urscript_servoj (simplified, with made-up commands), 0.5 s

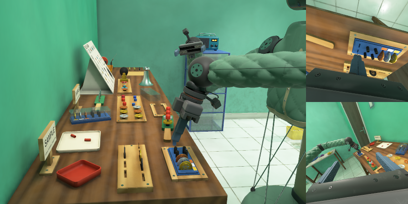R joints 37 47 -22 138 -98 43 10, 595 -91 260, 38 92 -7, 90 -39 -19, 110. L joints 110 66 -113 113 -99 68 -134, 764 396 56, 34 -2 -94, 5 100 0, 0. Torso joints 481. Base. Camera 961 1151 383, -16 -95 -27, -99 16 2
right: servoj([0.6389, 0.8220, -0.3770, 2.4144, -1.7061, 0.7540, 0.1830])
right: rq_move(0)
left: servoj([1.9113, 1.1541, -1.9703, 1.9740, -1.7292, 1.1855, -2.3378])
left: rq_move(255)
set_torso([0.481])
set_base([0.000, 0.000, 0.0000])

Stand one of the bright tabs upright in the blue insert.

left: servoj([1.9025, 1.1556, -1.9715, 1.9725, -1.7338, 1.1780, -2.3399])
set_base([0.000, 0.000, 0.0004])
